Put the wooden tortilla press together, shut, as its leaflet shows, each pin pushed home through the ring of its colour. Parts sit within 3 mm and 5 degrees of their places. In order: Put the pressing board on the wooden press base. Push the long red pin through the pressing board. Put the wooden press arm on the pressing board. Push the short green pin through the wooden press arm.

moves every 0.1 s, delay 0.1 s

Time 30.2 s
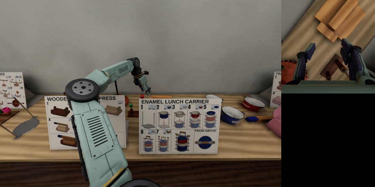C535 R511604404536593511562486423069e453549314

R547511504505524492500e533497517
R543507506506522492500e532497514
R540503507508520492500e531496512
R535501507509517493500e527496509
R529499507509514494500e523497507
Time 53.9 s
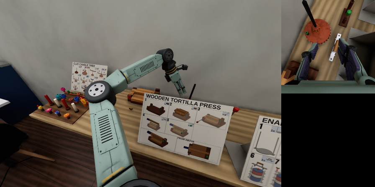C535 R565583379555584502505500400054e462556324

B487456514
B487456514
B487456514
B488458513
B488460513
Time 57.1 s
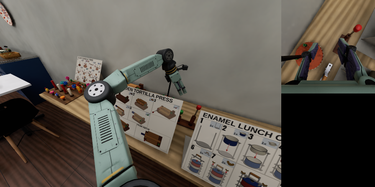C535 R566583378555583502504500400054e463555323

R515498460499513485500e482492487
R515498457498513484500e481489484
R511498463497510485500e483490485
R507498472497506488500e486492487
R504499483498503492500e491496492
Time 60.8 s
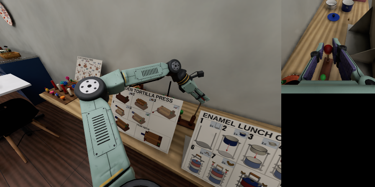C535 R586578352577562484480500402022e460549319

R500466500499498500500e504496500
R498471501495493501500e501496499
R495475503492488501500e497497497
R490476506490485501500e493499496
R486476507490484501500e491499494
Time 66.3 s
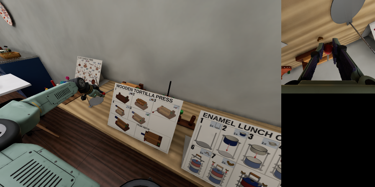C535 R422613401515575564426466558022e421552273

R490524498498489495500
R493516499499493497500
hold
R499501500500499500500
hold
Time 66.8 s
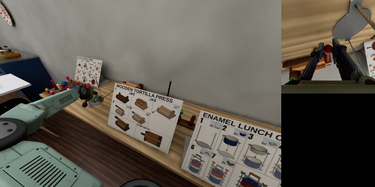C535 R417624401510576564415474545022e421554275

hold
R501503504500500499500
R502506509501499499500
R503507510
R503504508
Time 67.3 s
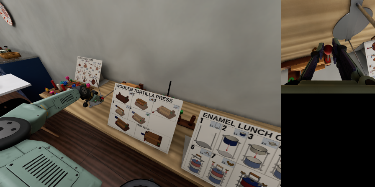C535 R417625403510576564414475544022e422555277

R501501504
hold
hold
hold
R503500504
R505500509499501500500
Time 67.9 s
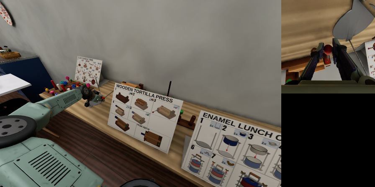C535 R418627405510576565414474544022e422556279

R506501511
R504500510
R505500510
R505499510
R506500510
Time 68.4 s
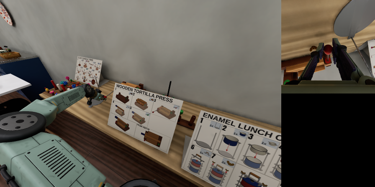C535 R421627410511576564414475545022e424557284

R505500509
R503500505
hold
hold
R505500510
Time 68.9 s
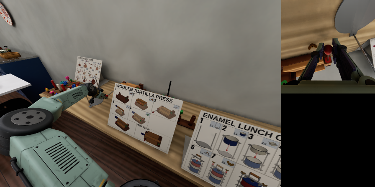C535 R423627414511576564414475545022e426558287

R511500521
R515500527
R515499527501500500500
R515499527
R514499526
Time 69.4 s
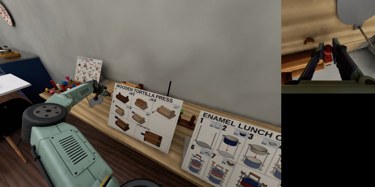C535 R428627424511576564414475544022e430561297

R512500522
R509499517
R507500512
R506499511
R505499510
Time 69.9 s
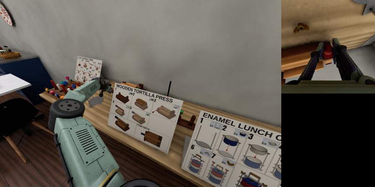C535 R434627435511576564414475544022e437565307

R505499510
R505500510
R505500509
R503500505
hold
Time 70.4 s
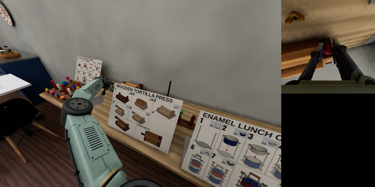C535 R436627440511576564414475545022e442567312

hold
hold
R501499501500500500520
hold
hold
hold
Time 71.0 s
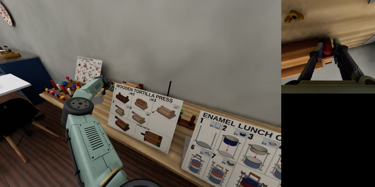C535 R436626440511576564414475545030e442567312

R502501500
hold
R501500498
R499495492
R497488484
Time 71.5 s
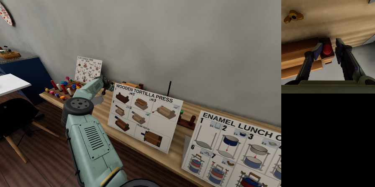C535 R436626440511576564414475544040e442567312

R494483479
R493482478500501500505
R496482480500505502500
R500480482500510504500
R507472481500514506500
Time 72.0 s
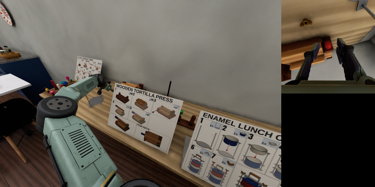C535 R434617429512576564417472548047e435558302

R513464480500516507500
R519458480500515508500e496480484
R523457481499515507500e495489485
R527457482499514507500e494496489
R527458484499513506500e496499493
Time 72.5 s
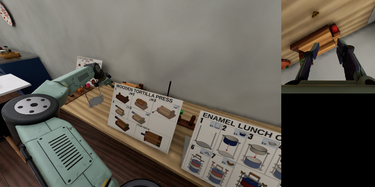C535 R442599420518578560435463567047e432549292

R529458485500513506500e498501498
R531458486500513506500e500502502
R531459487499512506500e504498505
R533460488499512506500e507497509
R535461488500513506500e510494510
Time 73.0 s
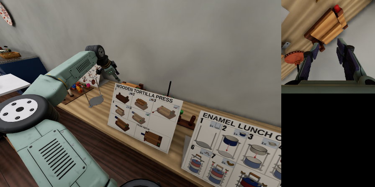C535 R459574411522581555459456580047e431549291

R535463488500514506500e511495512
R536464488500515506500e513498516
R536466489500516506500e514499516
R533473491501515506500e514494514
R529480493502515506500
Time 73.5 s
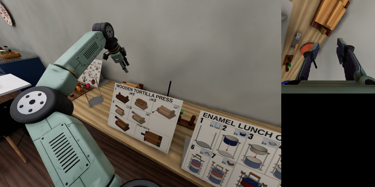C535 R478555405526583549488453587047e437546297

R521488495502512504500
R512495497501508503500
R506498498501505501500
hold
R500500500500500500500
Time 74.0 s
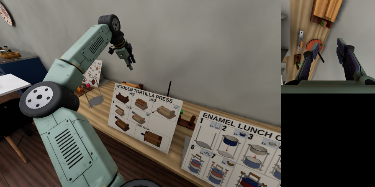C535 R486550402529584547505450586047e441544300

hold
hold
B500498497
B500493492
B499488486
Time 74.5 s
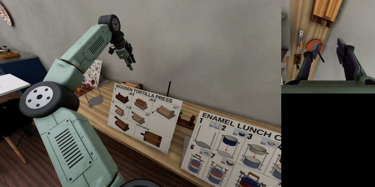C535 R486550403529584546505450587047e441544300

B499484481
B498479476
B498475471
B498472467
R500500500 B498468462
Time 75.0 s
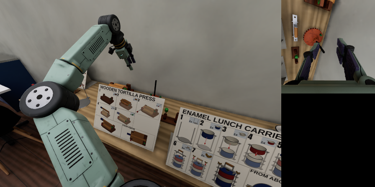C535 R486550403529584546505450587047e438544300

B497465458
B497462455
B496460453
B496458450
B496457449
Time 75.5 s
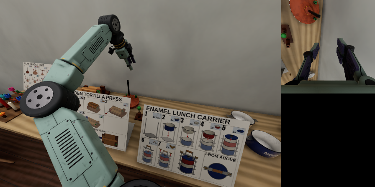C535 R486550403529584546505450587047e437544299

B496456448
B496456448
B496457449
B496457449
B496459452
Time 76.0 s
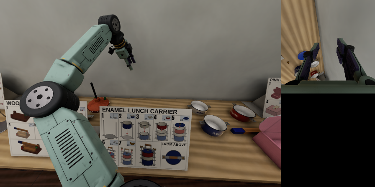C535 R486550403529584546505450587047e437544299

B496460453
B497463456
B497466460
B498469463
B498473468
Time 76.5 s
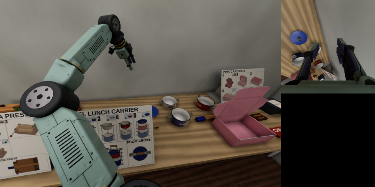C535 R486550403529584546505450587047e438544300

B498477472
B498481478
B499486483
B500490489
B500495494
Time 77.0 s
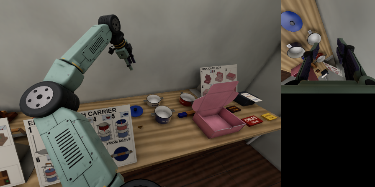C535 R486550403528584547505450587047e441544301

hold
hold
hold
hold
hold
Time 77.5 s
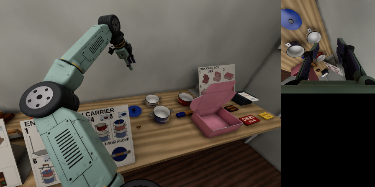C535 R486550403529584546505450587047e441544300

hold
hold
R501501500
R505502501500503501500
R511505503500506501500
R519509504501510502500e506500507
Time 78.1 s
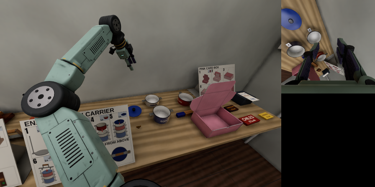C535 R487551403529584546508450586047e441544301

R527514505501514503500e510498509
R535516506501518504500e514498512
R541519506502522504500e516500515
R547522506503525504500e518501516
R551525504504527504500e520501517
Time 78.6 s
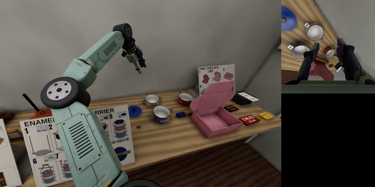C535 R502558406537585538534450579047e447544307

R556526503505529503500e523501518
R560528501506531503500e527501519
R562529499507532503500e530501519
R564529496509533502500e531501518
R565529494510534501500e533500517
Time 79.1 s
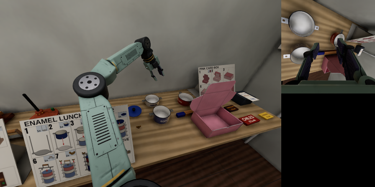C535 R536574407549585520576447538047e461545317

R562528492511533501500e534500515
R564528490512534500500e536501514
R562528489513533499500e537501512
R558526489514531498500e535500509
R554524488515529498500e534500507
